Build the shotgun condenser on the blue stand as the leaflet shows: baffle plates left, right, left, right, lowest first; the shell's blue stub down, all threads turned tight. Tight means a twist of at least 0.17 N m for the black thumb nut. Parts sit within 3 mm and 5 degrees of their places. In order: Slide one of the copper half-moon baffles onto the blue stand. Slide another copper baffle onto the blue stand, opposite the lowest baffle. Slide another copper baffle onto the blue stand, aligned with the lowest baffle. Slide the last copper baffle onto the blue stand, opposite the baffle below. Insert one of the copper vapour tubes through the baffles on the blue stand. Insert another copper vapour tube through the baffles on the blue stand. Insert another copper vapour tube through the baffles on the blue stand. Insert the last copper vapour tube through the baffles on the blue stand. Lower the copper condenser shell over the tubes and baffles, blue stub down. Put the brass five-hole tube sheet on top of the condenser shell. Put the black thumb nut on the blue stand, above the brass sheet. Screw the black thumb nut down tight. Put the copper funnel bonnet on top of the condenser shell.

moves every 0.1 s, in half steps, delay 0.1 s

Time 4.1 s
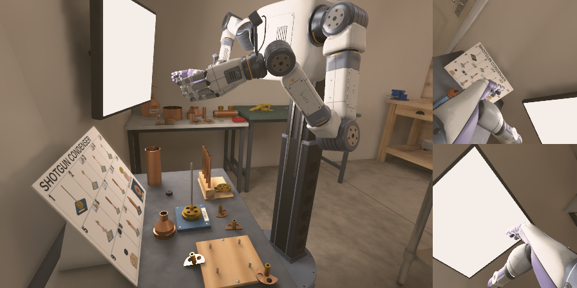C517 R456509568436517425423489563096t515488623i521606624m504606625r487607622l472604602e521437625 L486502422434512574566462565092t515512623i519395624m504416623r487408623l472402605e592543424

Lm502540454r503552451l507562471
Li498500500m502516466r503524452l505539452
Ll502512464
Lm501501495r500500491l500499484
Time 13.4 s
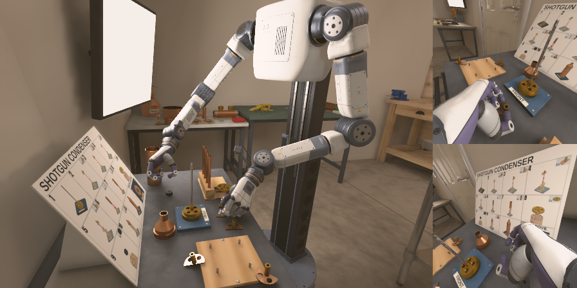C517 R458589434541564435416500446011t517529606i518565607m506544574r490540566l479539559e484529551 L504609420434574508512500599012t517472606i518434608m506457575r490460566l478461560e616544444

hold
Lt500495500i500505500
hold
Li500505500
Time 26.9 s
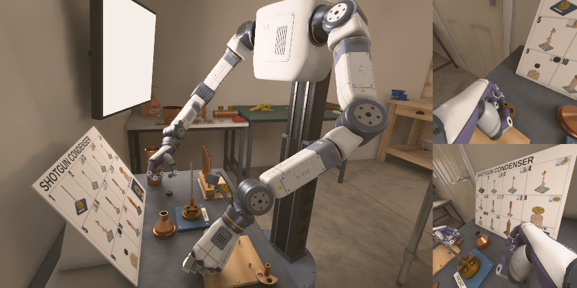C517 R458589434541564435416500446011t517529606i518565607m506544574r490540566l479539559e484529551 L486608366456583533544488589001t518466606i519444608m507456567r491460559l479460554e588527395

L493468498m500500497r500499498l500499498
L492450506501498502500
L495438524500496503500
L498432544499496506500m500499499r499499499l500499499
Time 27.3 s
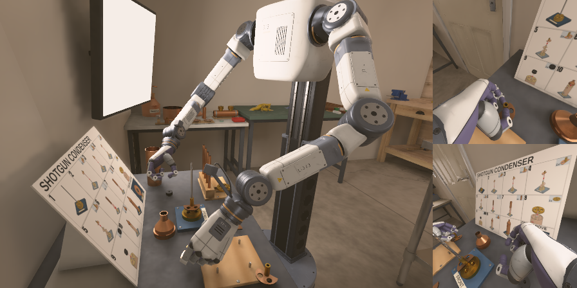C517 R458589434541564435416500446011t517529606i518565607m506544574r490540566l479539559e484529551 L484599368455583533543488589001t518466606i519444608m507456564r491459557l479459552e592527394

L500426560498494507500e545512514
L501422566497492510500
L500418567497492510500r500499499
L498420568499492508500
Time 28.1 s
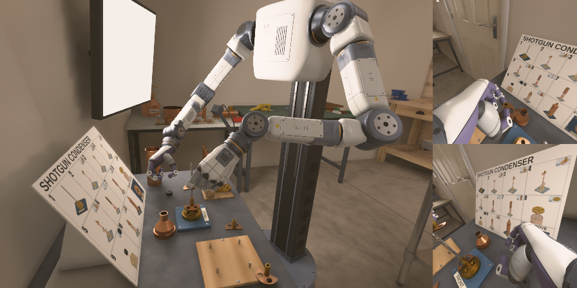C517 R458589434541564435416500446011t517529606i518565607m506544574r490540566l479539559e484529551 L484566394442578524534497594001t518466606i519444608m507455563r490458556l478459551e604534404

L500444577499492508500
L499464573499494508500
L500484560499496506500
L498496538498498504500
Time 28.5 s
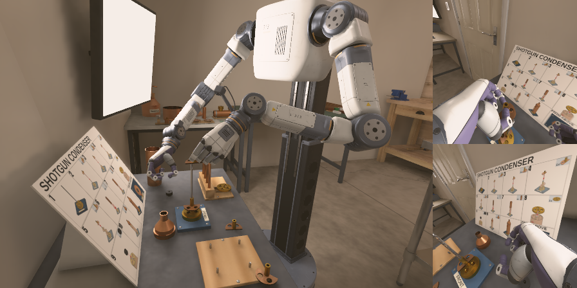C517 R458589434541564435416500446011t517529606i518565607m506544574r490540566l479539559e484529551 L484557409437575520530500595001t518466606i519444608m507455563r490458556l478459551e603538413

hold
L500500503
hold
L500500500
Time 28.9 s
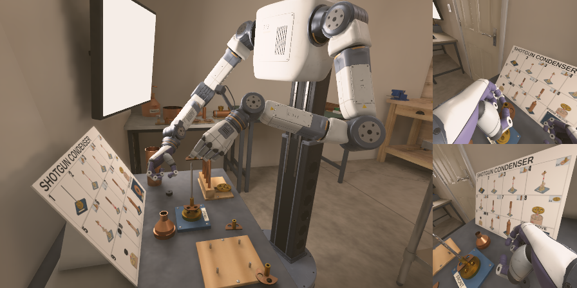C517 R458589434541564435416500446011t517529606i518565607m506544574r490540566l479539559e484529551 L484557411436574520530501595001t518466606i519444608m507455563r490458556l478459551e603539415

hold
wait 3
L500502500
hold
hold
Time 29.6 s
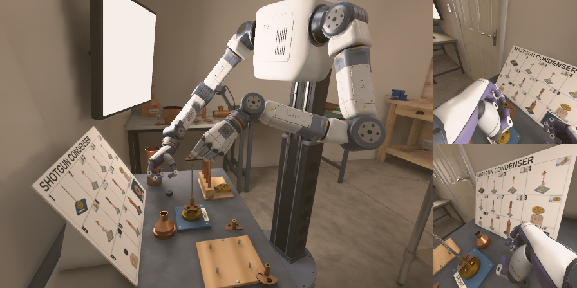C517 R458589434541564435416500446011t517529606i518565607m506544574r490540566l479539559e484529551 L484557411436574520530501595001t518466606i519444608m507455563r490458556l478459551e603539415

hold
L492508503
L486516508500498500500
L486518508
L494516505e496502501
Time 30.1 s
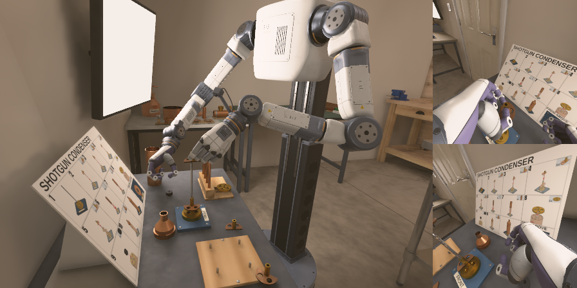C517 R458589434541564435416500446011t517529606i518565607m506544574r490540566l479539559e484529551 L482560412436574519529500596001t518466606i519444608m507455563r490458556l478459551e602540416

L500514500
L502512499
L501508502
hold
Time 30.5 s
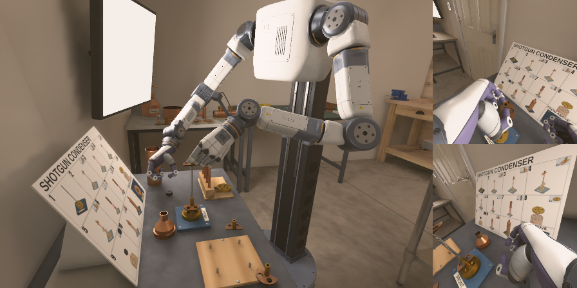C517 R458589434541564435416500446011t517529606i518565607m506544574r490540566l479539559e484529551 L481562412436574519529501596001t518466606i519444608m507455563r490458556l478459551e602540417

L500500500
hold
hold
hold
L500522500
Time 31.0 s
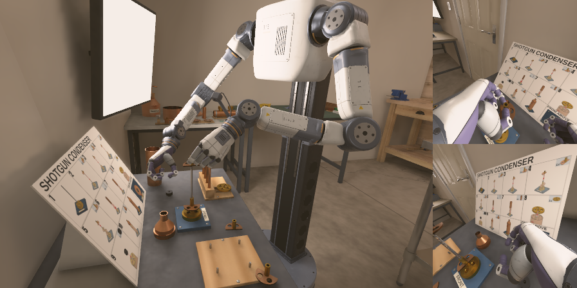C517 R458589434541564435416500446011t517529606i518565607m506544574r490540566l479539559e484529551 L481562412436574519529501596001t518466606i519444608m507455563r490458556l478459551e602540417

L500544500
L501562502
L500566500
L500572500e503504515
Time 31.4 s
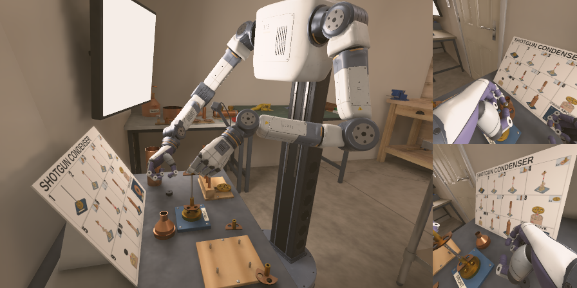C517 R458589434541564435416500446011t517529606i518565607m506544574r490540566l479539559e484529551 L481573412436574519529501596001t518466606i519444608m507455563r490458556l478459551e603542420

L500570500e499504513
L502564499e498504514
L502556499
L500538500
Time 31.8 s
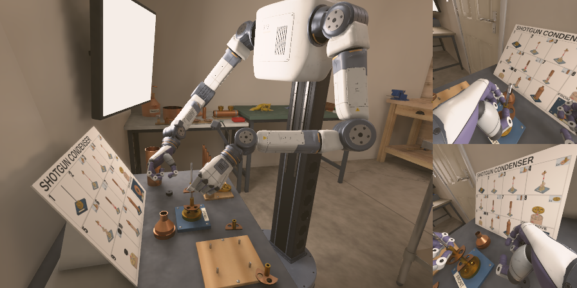C517 R458589434541564435416500446011t517529606i518565607m506544574r490540566l479539559e484529551 L481587412436574519529501596001t518466606i519444608m507455563r490458556l478459551e602542423

L500524500
hold
hold
hold
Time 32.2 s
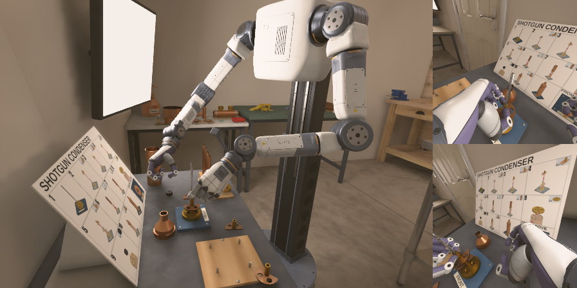C517 R458589434541564435416500446011t517529606i518565607m506544574r490540566l479539559e484529551 L481590412436574519529501596001t518466606i519444608m507455563r490458556l478459551e602543424

L500502500
hold
Lt500498499i501503499
Lt499500500i500501500
Lt500502500i500498500
Lt500505500i499495499
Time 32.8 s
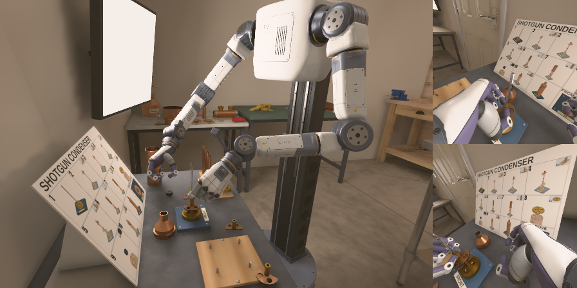C517 R458589434541564435416500446011t517529606i518565607m506544574r490540566l479539559e484529551 L482590412436574519529501596002t517466606i519444608m507455563r490458556l478459551e602543424

Lt500508501i499490500m500501503r500501502l500501501
Lt500505500i499492500m500500506r500503503l501503503
Lt500501500m500500506r500501506l500502505
Lm499500506r500500504
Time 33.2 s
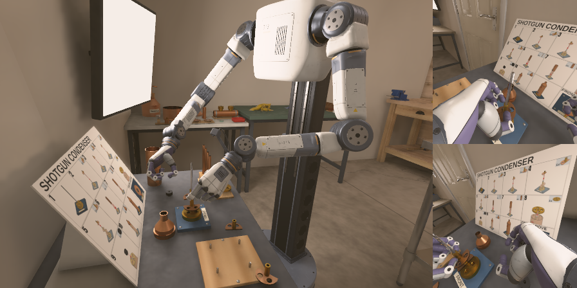C517 R458589434541564435416500446011t517529606i518565607m506544574r490540566l479539559e484529551 L481590412436574519529501596013t517473607i518434608m507456567r490460559l479461553e602543425

Lm499501505r500501503l500500502
Lr500500502l501500502
Lm500500502r500500502
Lr500500502
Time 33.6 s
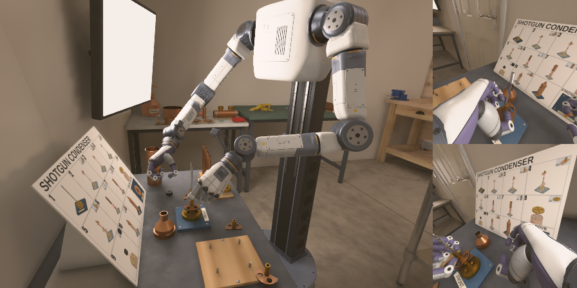C517 R458589434541564435416500446011t517529606i518565607m506544574r490540566l479539559e484529551 L481590412436574519529501596012t517472606i518434608m506457573r490460563l479461557e602543425

Lr500500502l500500502
Lm500500501r500500502
hold
L504498499l500500501
L521490495
L539480486
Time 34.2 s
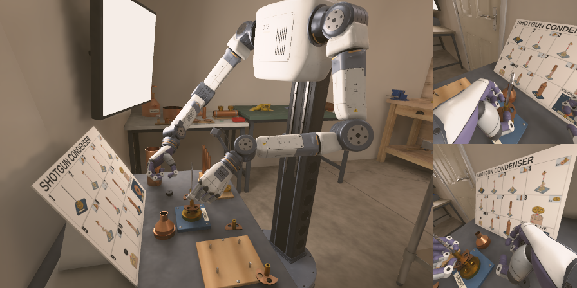C517 R458589434541564435416500446011t517529606i518565607m506544574r490540566l479539559e484529551 L483589412436574519529501596012t517472606i518434608m506457574r490460566l478461559e603543424

L554478475498502501500
L559484466500506500500e558474454
L560500446500512500500e557460436
L557512426500516500500e553450424
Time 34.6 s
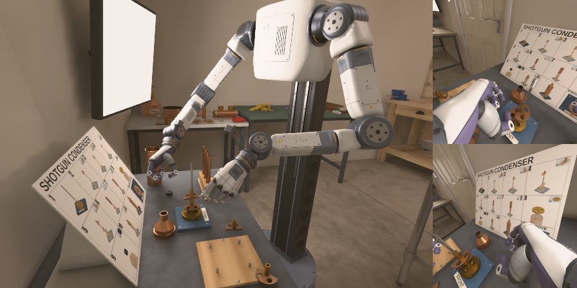C517 R458589434541564435416500446011t517529606i518565607m506544574r490540566l479539559e484529551 L495586405437574521533501594012t517472606i518434608m506457574r490460566l478461560e615537415

L560520416500518500500e547444423
L561522415500518500500e541440425
L563520416502518499500e533438431
L560520416502518499500e525438437
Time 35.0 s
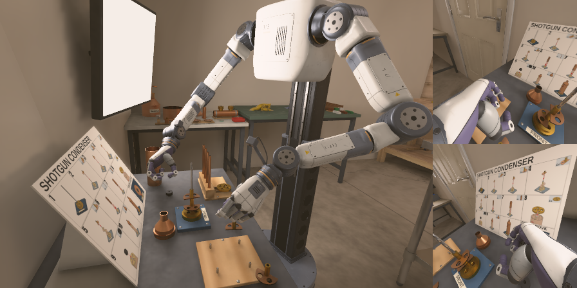C517 R458589434541564435416500446011t517529606i518565607m506544574r490540566l479539559e484529551 L507591388440574530545501589012t517472606i518434608m506457574r490460566l478461560e624525400

L560520413500518500500e516440441
L560522416500518500500
L560522416500518500500
L561520415500518500500
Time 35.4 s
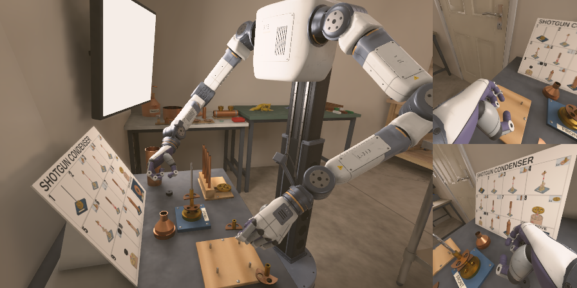C517 R458589434541564435416500446011t517529606i518565607m506544574r490540566l479539559e484529551 L520595371444574537556501583012t517472606i518434608m506457574r490460566l478461560e626514389

L561518418500518500500
L556518424500518500500
L543516441502514499500
L529510459502510499500
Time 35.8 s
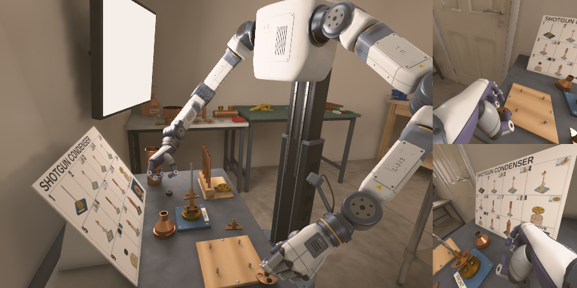C517 R458589434541564435416500446011t517529606i518565607m506544574r490540566l479539559e484529551 L532599355449574544565500576012t517472606i518434608m506457574r490460566l478461560e622508383

L516504478
hold
hold
hold
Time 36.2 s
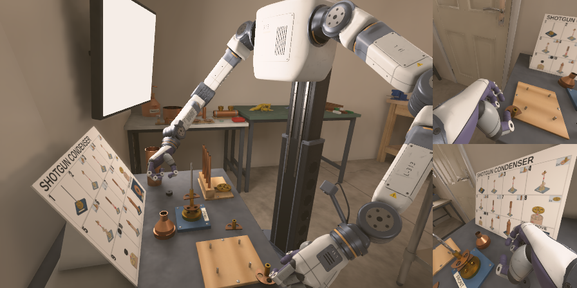C517 R458589434541564435416500446011t517529606i518565607m506544574r490540566l479539559e484529551 L534599352450574545567500574012t517472606i518434608m506457574r490460566l478461560e621507382

L487518512
L475532523
L472538526
L480532517497500500500
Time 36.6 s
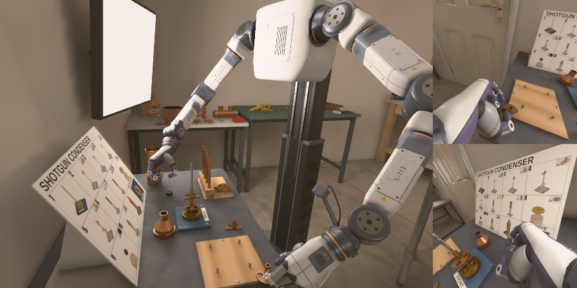C517 R458589434541564435416500446011t517529606i518565607m506544574r490540566l479539559e484529551 L530604356450574545567500574012t517472606i518434608m506457574r490460566l478461560e618512384

L490522510
hold
hold
Lt500495500i500505500
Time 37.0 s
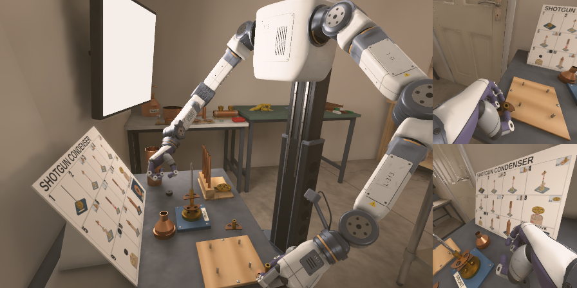C517 R458589434541564435416500446011t517529606i518565607m506544574r490540566l479539559e484529551 L529607357450575544567501574012t517472606i518434608m506457574r490460566l478461560e616514385

hold
Li500505500
Li501505500
Lt500499500i501505500
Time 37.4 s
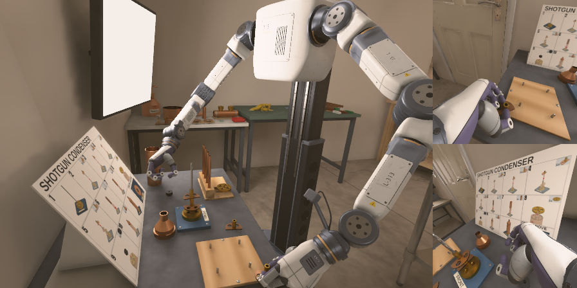C517 R458589434541564435416500446011t517529606i518565607m506544574r490540566l479539559e484529551 L529607357450575544567501574004t517467607i518439608m506457574r490460566l478461560e616514385

Lt500498500i501505500
Lt500497500i500505500
Lt500498500i500501500
Lt500499498i500502498m500500499l500500499
